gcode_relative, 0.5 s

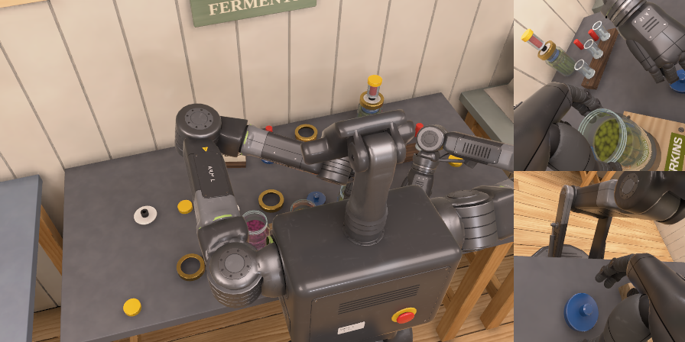R 246 -290 51, 0 0 -100, -79 61 0, 77, tips 15 1 124, 24 93 125, 6 93 125, -10 40 66, -21 39 59. L 294 -125 152, 0 0 -100, -71 71 0, 59, tips 15 -9 125, 24 -82 125, 6 -82 125, -10 -43 56, -22 -42 51. Base. Camera -426 250 1134, 65 -12 -75, -23 -97 -5

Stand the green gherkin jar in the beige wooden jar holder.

T1 G91 G1 X0.6 Y2.0 Z-0.2 A0.0 B0.0 C0.0 S77.0
T2 G91 G1 X-0.3 Y1.9 Z-0.8 A0.0 B0.0 C0.0 S44.3
